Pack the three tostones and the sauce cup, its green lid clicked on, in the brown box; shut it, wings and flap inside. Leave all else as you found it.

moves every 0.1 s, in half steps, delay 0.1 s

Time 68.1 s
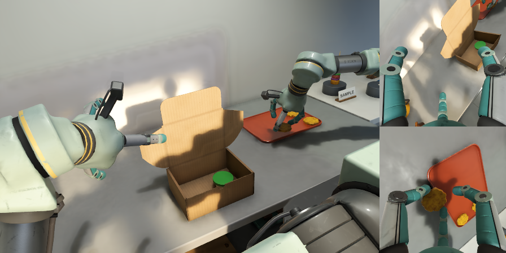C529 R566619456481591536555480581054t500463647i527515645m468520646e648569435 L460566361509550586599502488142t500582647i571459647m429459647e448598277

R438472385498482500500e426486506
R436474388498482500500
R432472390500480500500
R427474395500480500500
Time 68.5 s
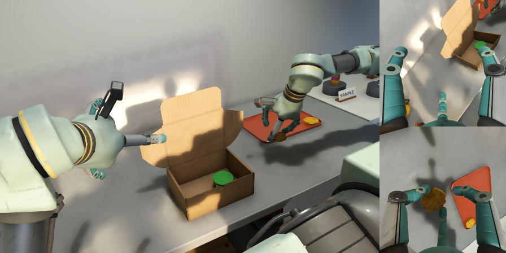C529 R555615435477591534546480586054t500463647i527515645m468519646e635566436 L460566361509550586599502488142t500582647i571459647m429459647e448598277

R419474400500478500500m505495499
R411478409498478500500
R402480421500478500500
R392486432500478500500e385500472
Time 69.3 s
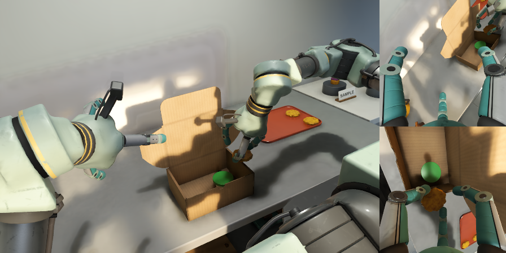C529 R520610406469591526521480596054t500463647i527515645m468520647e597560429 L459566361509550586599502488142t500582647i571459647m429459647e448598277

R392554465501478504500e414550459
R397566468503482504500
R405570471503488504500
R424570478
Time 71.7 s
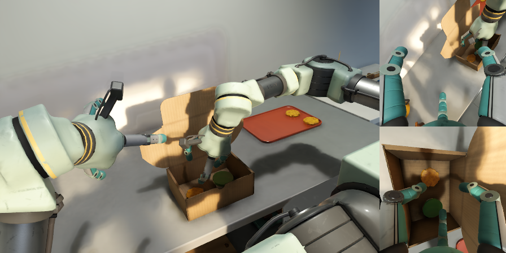C529 R500616401467591524515480597074t500455647i539522647m461522647e581565421 L460566361509550586599502488142t500582647i571459647m429459647e448598277

R629462527495544495500t500496500i503502500m497502500e575468534
R628474535495546495500e579478533
R628484547497546496500e587482532
R623492558497546496500t500499500e593490531
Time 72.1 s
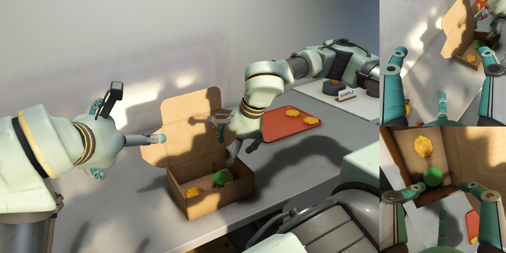C529 R523608406475593529538482591078t500452647i541523647m460524647e596558427 L460566361509550586599502488142t500582647i571459647m429459647e448598277

R619496568497546496500e595494527
R610498580497546496500e596496523
R601498589500544498500e596500519
R592498598502544498500e589502514
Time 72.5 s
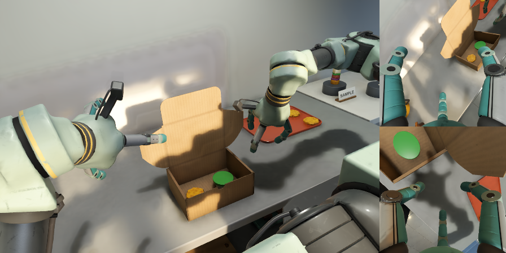C529 R544608418486593533562482577080t500451647i542524647m459524647e613557433 L460566361509550586599502488142t500582647i571459647m429459647e448598277

R585498605502542498500
R578496610504540499500
R573496615504538499500
R569496618506536499500
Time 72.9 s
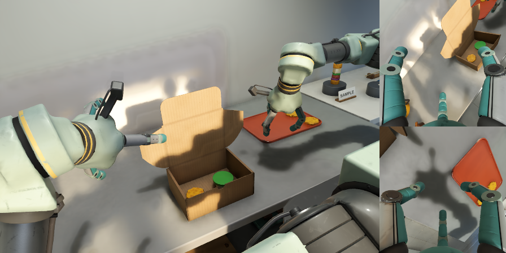C529 R559608436496593536579481558080t500451647i542524647m459524647e629557435 L460566361509550586599502488142t500582647i571459647m429459647e448598277

R567498620506534499500
R565500620506532501500
R565502618506530501500e535518501
R565504618506526499500
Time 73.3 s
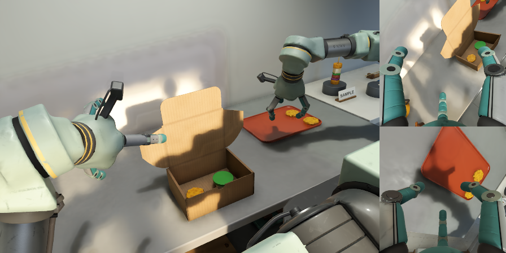C529 R571608458504592538590480539080t500451647i542524647m459524647e639557435 L460566361509550586599502488142t500582647i571459647m429459647e448598277

R565504618506524499500
R565504620506522499500
R565504620506518501500
R563506620506512501500
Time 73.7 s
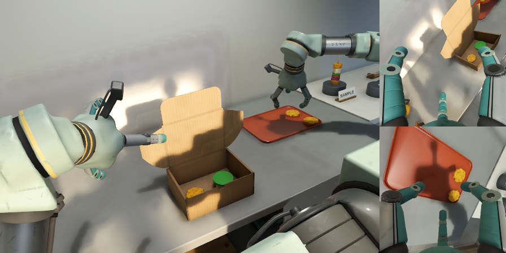C529 R582609479510591540595479524080t500451647i542524647m459524647e643560435 L460566361509550586599502488142t500582647i571459647m429459647e448598277

R560512615504508499500
R555526607
R544542587
R531558560
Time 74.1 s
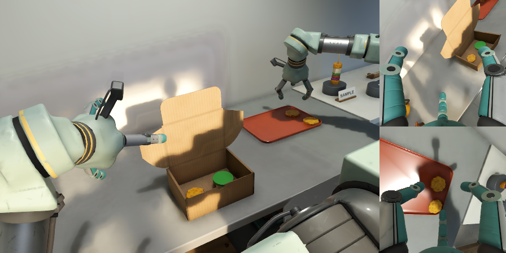C529 R593611500513590541596478518080t500451647i542524647m459524647e643563436 L460566361509550586599502488142t500582647i571459647m429459647e448598277

R517554532
hold
R504510501
hold
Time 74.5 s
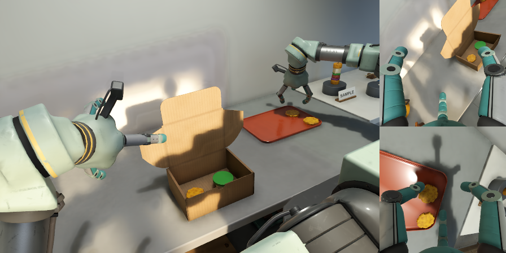C529 R596620509513590541596478518080t500451647i542524647m459524647e641569436 L460566361509550586599502488142t500582647i571459647m429459647e448598277

hold
hold
R504514497500502500500
R503530495500504500500
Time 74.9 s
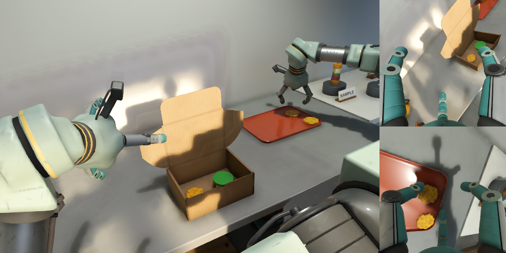C529 R596620509513590541596478518080t500451647i542524647m459524647e641569436 L460566361509550586599502488142t500582647i571459647m429459647e448598277

R505548493500506500500
R505556493500508502500
R503550494
R501538496500504500500
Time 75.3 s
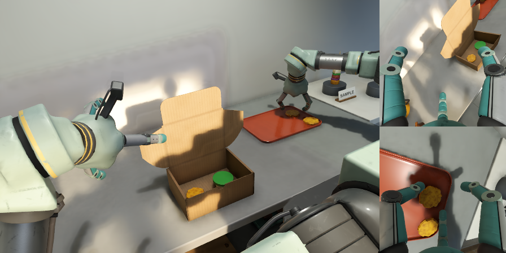C529 R597629508514590541597478514080t500451647i542524647m459524647e641573437 L460566361509550586599502488142t500582647i571459647m429459647e448598277

R501522496
R501512496t500504500i496498500m504498500
Rt500512500i490494500m510493500
R503510495t500512500i489494500m510493500
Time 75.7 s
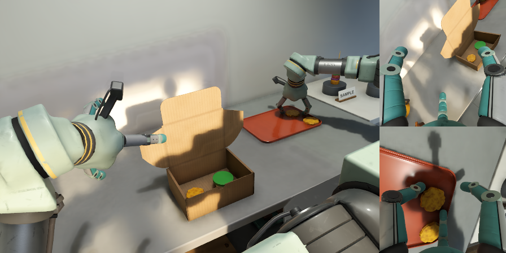C529 R597632507515590541597479513076t500454647i540523647m461524647e641576437 L460566361509550586599502488142t500582647i571459647m429459647e448598277

R503508495t500512500i490494500m509493500
Rt500502499i497498499m503497499
Rt500502499i497498499m504495499
R506500497
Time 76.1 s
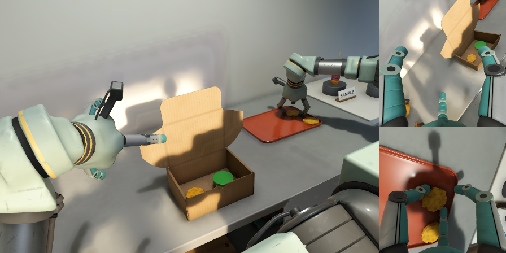C529 R596633507514590541597479513057t500463646i530517646m468521647e641576437 L460566361509550586599502488142t500582647i571459647m429459647e448598277

R506486497t500506500i496498499m506493499e496502501
R504470497i496498499
R502460498
R502460498
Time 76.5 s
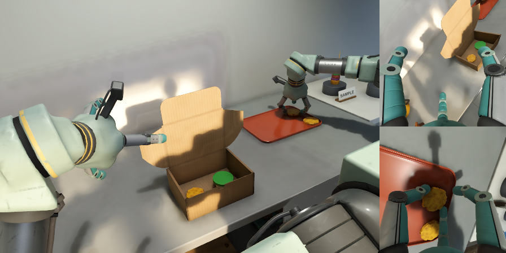C529 R597631507515590540597478513054t500463647i527515645m469520647e642576437 L460566361509550586599502488142t500582647i571459647m429459647e448598277

R502474498
R502486498
hold
hold
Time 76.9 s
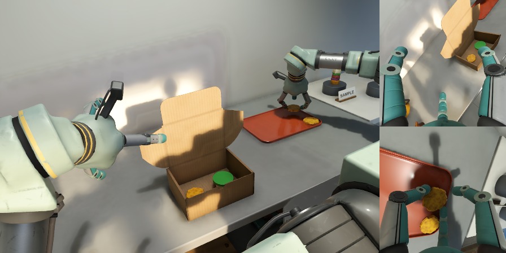C529 R597626507515590541597478513053t500463647i526515645m469520647e641573437 L460566361509550586599502488142t500582647i571459647m429459647e448598277

hold
R490486471
R476474443500498502500
R461466410500494502500
R453468391498490502500
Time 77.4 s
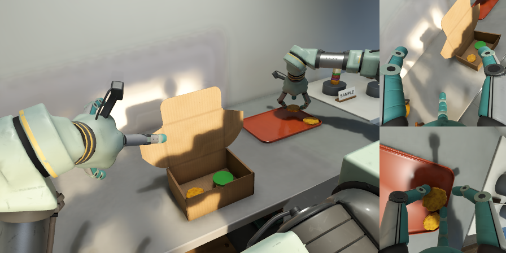C529 R595625503515590541597478513053t500463647i526515645m469520647e643572436 L460566361509550586599502488142t500582647i571459647m429459647e448598277

R447470382496484501500
R445474380494480501500
R445474380492476501500
R445474378492472501500
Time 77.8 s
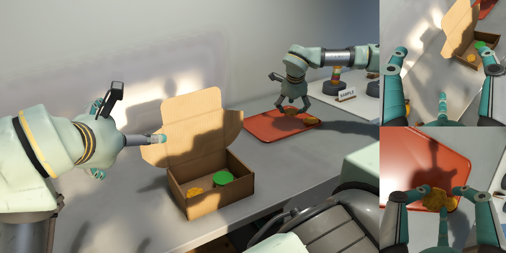C529 R585620483510591541595479522053t500463647i526515645m469520647e646567436 L460566361509550586599502488142t500582647i571459647m429459647e448598277

R445472378494470501500
R443472379494468501500e474486502
R441472381494466501500
R439476383494466501500t500505498m505493498
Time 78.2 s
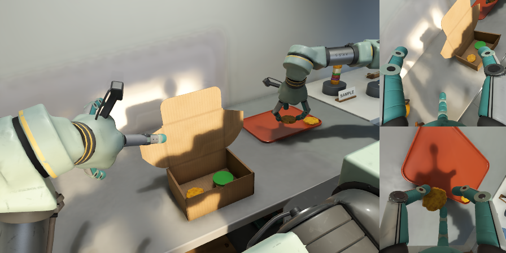C529 R575615462503592539590481539053t500463647i526515645m469520647e643563435 L460566361509550586599502488142t500582647i571459647m429459647e448598277

R437478384494464501500
R434478386496462501500
R430480389496460501500
R424480391496458501500
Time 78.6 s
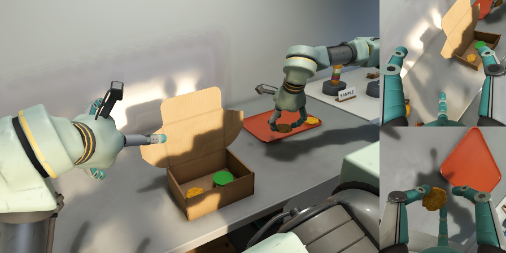C529 R563611441494593536579482558053t500463646i526515645m469520647e635560436 L460566361509550586599502488142t500582647i571459647m429459647e448598277

R415482399498458502500e410494492
R408482406498458502500e404498489
R401486415500458502500e399500484
R395488424500456502500e398500478
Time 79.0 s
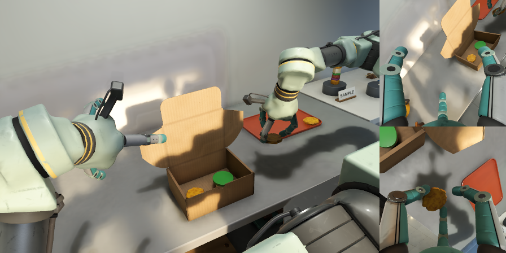C529 R548608423485593533562483577053t500463646i526515645m469520647e619558434 L460566361509550586599502488142t500582647i571459647m429459647e448598277

R390494433502456502500e397502472
R385500439502456502500m504492498e401508469
R381510446505456503500e405516467
R382522450505456505500e410526466
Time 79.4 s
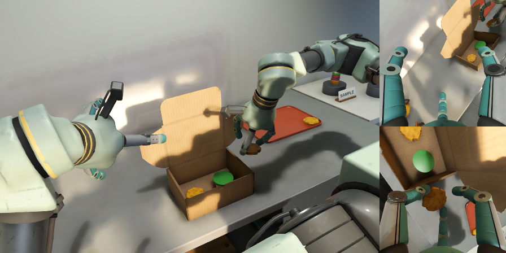C529 R527608410477593528539482590053t500463646i526515645m469519647e601558430 L460566361509550586599502488142t500582647i571459647m429459647e448598277

R383536458505458505500e414540465
R386548461505462505500e420550465
R390560467505470505500e418560459
R399568470505478505500e423560456
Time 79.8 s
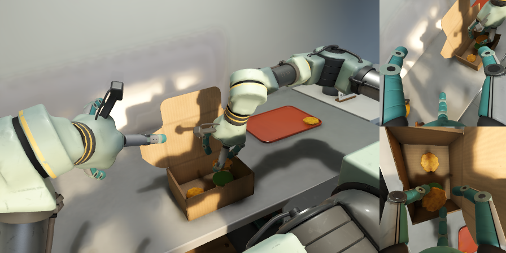C529 R506613402468592523515481597053t500463646i526515645m468519647e585563423 L460566361509550586599502488142t500582647i571459647m429459647e448598277

R420568477
R443564484
R468550490
R487536496t500504499m504495499
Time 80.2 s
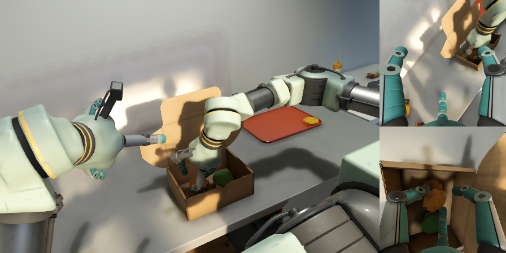C529 R490626397464591522506479598053t500463646i526515645m468519647e574572416 L459566361509550586599502488142t500582647i571459647m429459647e448598277

R496518501t500501500m501498500
R496506503t500499500i501500500m499500500
Rt500498500i502501500m498501500
R500496500t500497500i504502500m497501500
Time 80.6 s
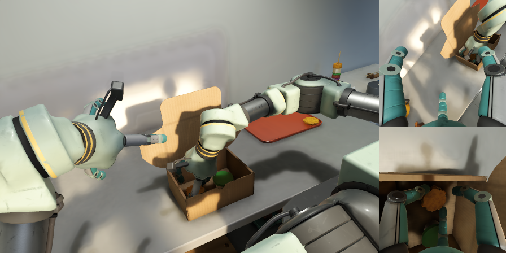C529 R487631397464591522506479598055t500462647i526515645m467519647e572576415 L460566361509550586599502488142t500582647i571459647m429459647e448598278

Rt500496500i504503500m497502500
Rt500494500i510506501m495503500
Rt500496500i509506501m496502500
Ri507504501
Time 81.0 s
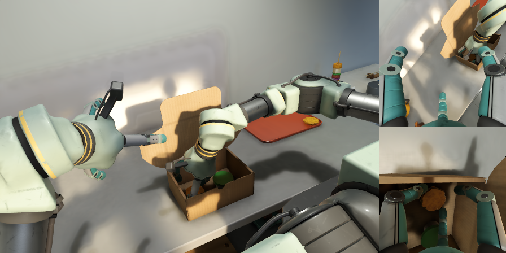C529 R487631397464591522506479598065t500457647i531518646m464521647e572576415 L460566361509550586599502488142t500582647i571459647m429459647e448598277

hold
R506484501i502501500
R515460504
R534438511
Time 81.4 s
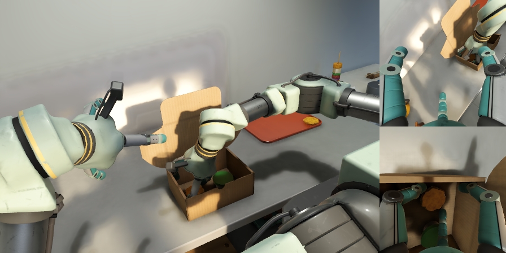C529 R487630397464591522506479598073t500455647i538522646m461522647e572576415 L460566361509550586599502488142t500582647i571459647m429459647e448598278

R561424520500498500500
R589424528502496498500e571454547
R606432534502494498500
R616446536502494498500
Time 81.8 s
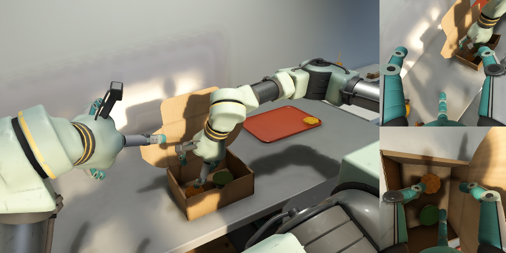C529 R496619400464591522505478597073t500455647i539522646m461522647e580567420 L459566361509550586599502488142t500582647i571459647m429459647e448598278

R623456540500494498500
R625468539500494498500t500501500
R625478541500494498500e619494542
R625488545500494498500e624508537
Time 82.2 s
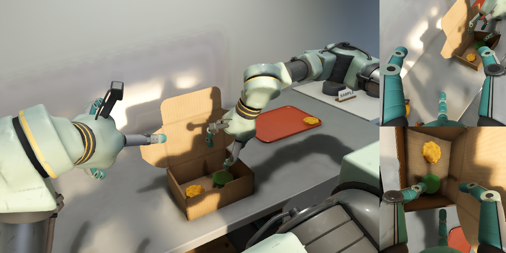C529 R517610407464591521501478597073t500455647i539522646m461522647e599562430 L460566361509550586599502488142t500582647i571459647m429459647e448598278

R624492549500494498500
R623496556
R618496562500496500500
R613496571498496500500
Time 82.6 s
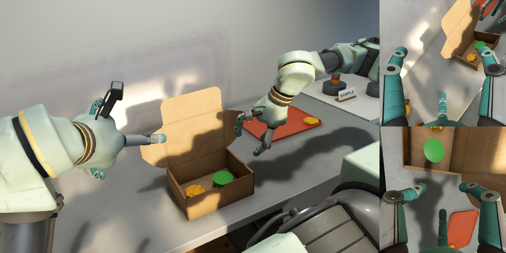C529 R538609416463591520498478597073t500456647i539522646m461522647e622563436 L460566361509550586599502488142t500582647i571459647m429459647e448598277

R606496580498494500500
R601496587
R596496592498496500500
R592496594498496500500
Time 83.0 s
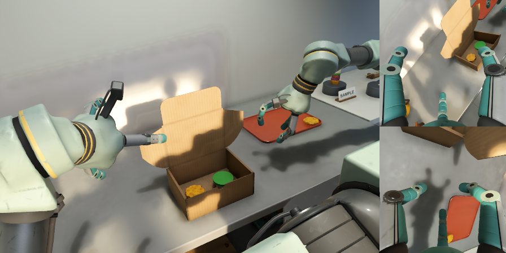C529 R557609430462591518495479598073t500456647i539522646m461522647e647565435 L460566361509550586599502488142t500582647i571459647m429459647e448598277

R590498598500496500500
R587500601500496500500
R585502603500496498500
R585502603500496498500
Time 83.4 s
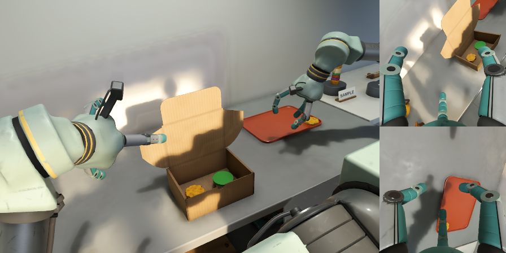C529 R573609448462591516492479598073t500456647i539522646m461522647e664567431 L460566361509550586599502488142t500582647i571459647m429459647e448598277

R583504604
R583502604
R581504604500498498500
R577512600
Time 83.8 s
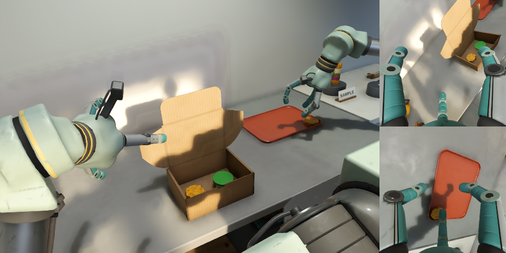C529 R587610466462591515490480598073t500456647i539522646m461522647e672569428 L460566361509550586599502488142t500582647i571459647m429459647e448598277

R569524589
R554542569
R537558545
R519554524
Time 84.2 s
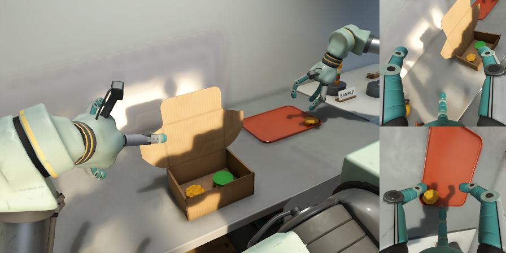C529 R600614483463592514489481598073t500456647i539522646m461522647e673570427 L460566361509550586599502488142t500582647i571459647m429459647e448598277

hold
R502510502
hold
hold
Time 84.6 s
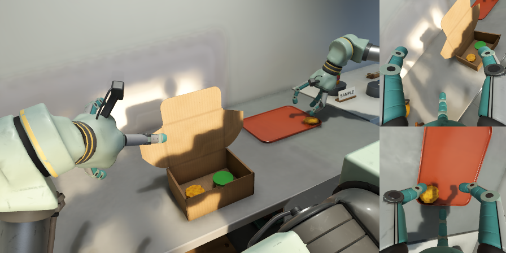C529 R602621486463592514489481598073t500456647i539522646m461522647e673574428 L460566361509550586599502488142t500582647i571459647m429459647e448598277

hold
hold
hold
R500496498
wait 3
R502514498500498500500
R500532498
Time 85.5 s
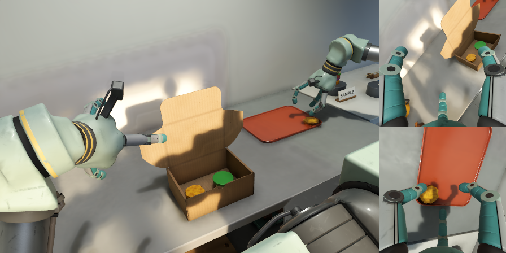C529 R602621486463592514489480597073t500456647i539522646m461522647e673574428 L460566361509550586599502488142t500582647i571459647m429459647e448598277

R500550500500496500500
R500556500
R500548500
R502536498500498500500t500504500i497498500m504498500
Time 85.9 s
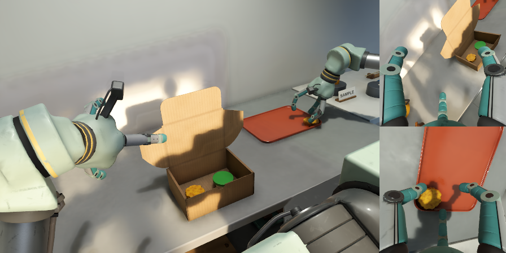C529 R601630486463592514487481597073t500456647i539522646m461522647e673577428 L460566361509550586599502488142t500582647i571459647m429459647e448598277

R502520498t500512500i490494500m510494500
R504510497i490494500m510494500
R504506497t500503499i496498499m504497499
R506506497t500502499i498499499m504495498
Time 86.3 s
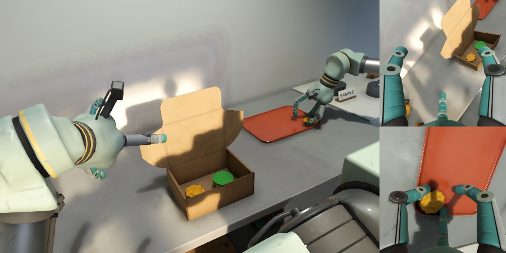C529 R601633486463592513487480597057t500464647i530518646m468521647e673579428 L460566361509550586599502488142t500582647i571459647m429459647e448598277

hold
R506504497t500505500i496497500m506493499
R506500497
R506496497
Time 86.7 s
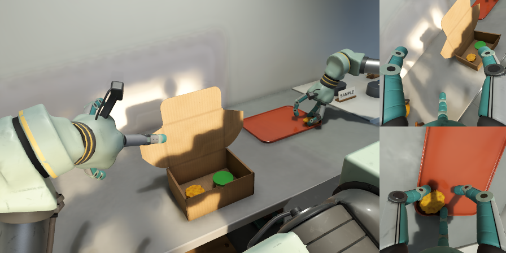C529 R602633486463592513487481597054t500465646i528516646m469521646e673580428 L460566361509550586599502488142t500582647i571459647m429459647e448598277

R504484499
R504470499
R502460498
R502460498m504493498
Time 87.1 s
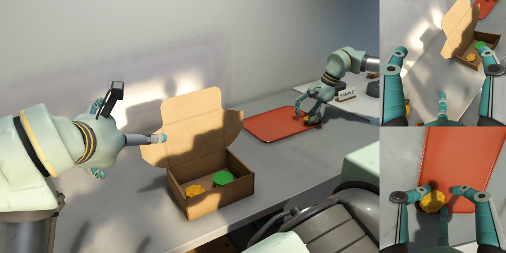C529 R602630486463592513487481597052t500464647i526515646m470520647e673579428 L460566361509550586599502488142t500582647i571459647m429459647e448598277

R502472498
hold
hold
hold
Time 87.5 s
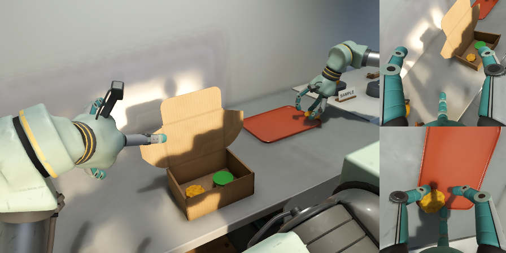C529 R602626486463592513487481597052t500464647i526515646m470520646e673576427 L460566361509550586599502488142t500582647i571459647m429459647e448598277

R483488478
R463478453m503493499
R439472426
R427474409502502502500
R418478402
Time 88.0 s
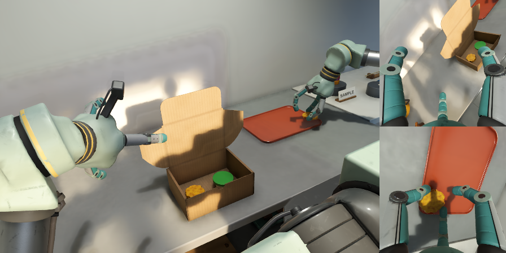C529 R597624480463592513487480597052t500464647i526515646m469519647e673575427 L460566361509550586599502488142t500582647i571459647m429459647e448598277

R415478399500504502500
R415478399500504502500
R415478399500504502500
R417478398500504500500
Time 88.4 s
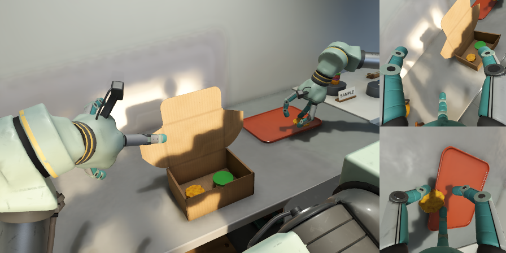C529 R582620462462591515489479597052t500464647i526515646m469519647e670574429 L460566361509550586599502488142t500582647i571459647m429459647e448598277

R417478398500504500500
R417478398498506500500
R416478401
R414478401500506502500
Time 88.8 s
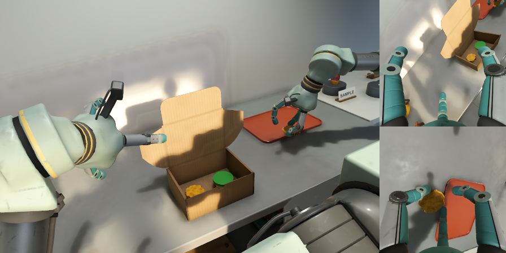C529 R567617444463591517492479597052t500464647i526515646m469519647e658571433 L460566361509550586599502488142t500582647i571459647m429459647e448598277

R412478403
R410478405500506500500e379484513
R405476412500506500500
R400476419500506500500
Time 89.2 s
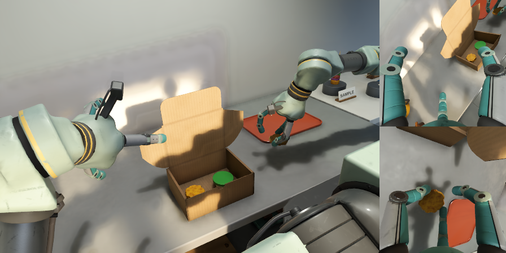C529 R551613427463591518495479598052t500464647i526515646m469519647e639567436 L460566361509550586599502488142t500582647i571459647m429459647e448598277

R395478428500506500500
R390480435500506500500
R387484439500506502500
R383494444500506502500
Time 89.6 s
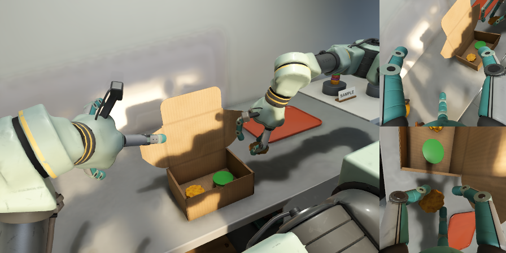C529 R532610414464591519499479598052t500464647i526515646m469519647e615562434 L459566361509550586599502488142t500582647i571459647m429459647e448598277

R384506448500506502500e373508455
R384522453500506502500
R387536455499506504500
R391550459499506504500
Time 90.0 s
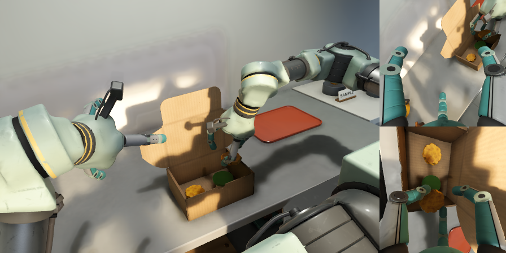C529 R510611405465591521503479598052t500464647i526515646m469519647e592562427 L460566361509550586599502488142t500582647i571459647m429459647e448598277

R398558464501504504500
R419560471
R445558479
R472548488
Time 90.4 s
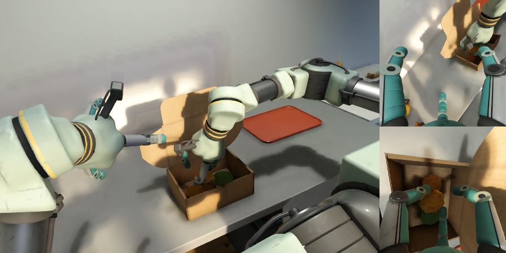C529 R492621398465591522506479598052t500464647i526515646m469519647e576569417 L459566361509550586599502488142t500582647i571459647m429459647e448598277

R489534495500500502500t500504499m503495499
R496516501t500501500m501498500
R496504503t500499500i501500500m499500500
Rt500498500i502501500m498501500
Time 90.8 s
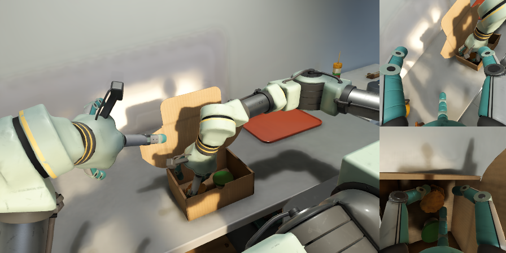C529 R487628397464591522506479598053t500464647i526515646m468519647e572574415 L460566361509550586599502488142t500582647i571459647m429459647e448598277

Rt500497500i504502500m497501500
R502496500t500496500i504503500m497502500
Rt500493500i510506501m494503500
Ri509506501m496502500
